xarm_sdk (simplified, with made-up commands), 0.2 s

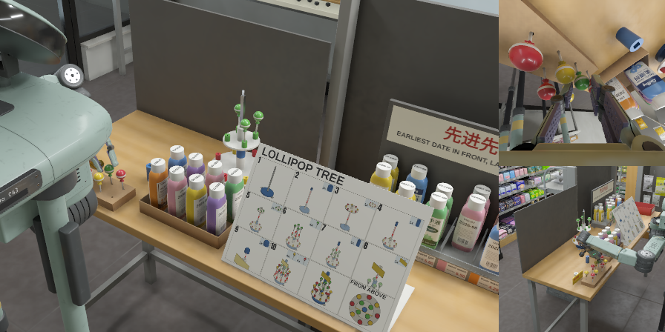R 553 186 95, -16 -57 -81, 69 -65 32, 31. Base. Camera -383 -745 946, 74 39 -55, 49 -87 4
arm.set_servo_cartesian([552.8, 186.3, 95.4, 158.1, 29.6, 35.6])
arm.set_gripper_position(219)
base.move(0.0, 0.0, 0.0)

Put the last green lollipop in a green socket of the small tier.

arm.set_servo_cartesian([555.1, 184.6, 86.4, 158.0, 29.5, 35.6])
base.move(-0.1, 0.0, 0.0)
